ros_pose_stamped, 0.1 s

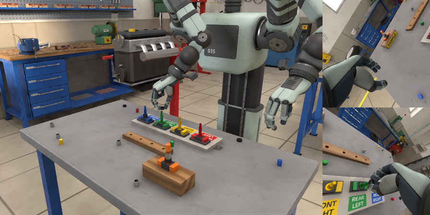R 408 -58 96, 1 0 -100, 76 -65 0, 11, tips 13 28 104, 20 51 105, 6 52 105, -9 36 47. L 433 350 154, -1 0 -100, -97 26 1, 34, tips 13 -16 104, 20 -62 105, 5 -63 105, -9 -34 55. Base. Camera 1074 538 411, -70 -63 -34, -67 74 0
right_pose: {position: {x: 0.4084, y: -0.0575, z: 0.0957}, orientation: {x: -0.908, y: -0.419, z: -0.004, w: 0.000}}
right_gripper: {position: 0.0109}
right_thumb: {thumb_x: 0.0126, thumb_y: 0.0278, thumb_z: 0.1042}
right_index: {index_x: 0.0196, index_y: 0.0510, index_z: 0.1049}
right_middle: {middle_x: 0.0056, middle_y: 0.0516, middle_z: 0.1046}
right_ring: {ring_x: -0.0091, ring_y: 0.0360, ring_z: 0.0468}
left_pose: {position: {x: 0.4333, y: 0.3497, z: 0.1540}, orientation: {x: 0.609, y: -0.793, z: -0.001, w: 0.003}}
left_gripper: {position: 0.0335}
left_thumb: {thumb_x: 0.0128, thumb_y: -0.0162, thumb_z: 0.1042}
left_index: {index_x: 0.0196, index_y: -0.0620, index_z: 0.1055}
left_middle: {middle_x: 0.0052, middle_y: -0.0626, middle_z: 0.1051}
left_ring: {ring_x: -0.0086, ring_y: -0.0340, ring_z: 0.0554}
base: {forward: 0.0000, left: 0.0000, turn_left: 0.000}

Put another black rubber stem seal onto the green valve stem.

right_pose: {position: {x: 0.4089, y: -0.0571, z: 0.0932}, orientation: {x: -0.908, y: -0.419, z: 0.005, w: -0.002}}
right_gripper: {position: 0.0000}
right_thumb: {thumb_x: 0.0138, thumb_y: 0.0345, thumb_z: 0.1024}
right_index: {index_x: 0.0189, index_y: 0.0473, index_z: 0.1037}
right_middle: {middle_x: 0.0055, middle_y: 0.0480, middle_z: 0.1031}
right_ring: {ring_x: -0.0086, ring_y: 0.0356, ring_z: 0.0471}
left_pose: {position: {x: 0.4337, y: 0.3495, z: 0.1539}, orientation: {x: 0.609, y: -0.793, z: -0.001, w: 0.003}}
left_gripper: {position: 0.0338}
left_thumb: {thumb_x: 0.0129, thumb_y: -0.0156, thumb_z: 0.1044}
left_index: {index_x: 0.0196, index_y: -0.0622, index_z: 0.1055}
left_middle: {middle_x: 0.0052, middle_y: -0.0625, middle_z: 0.1052}
left_ring: {ring_x: -0.0077, ring_y: -0.0335, ring_z: 0.0555}
base: {forward: 0.0001, left: 0.0000, turn_left: 0.000}
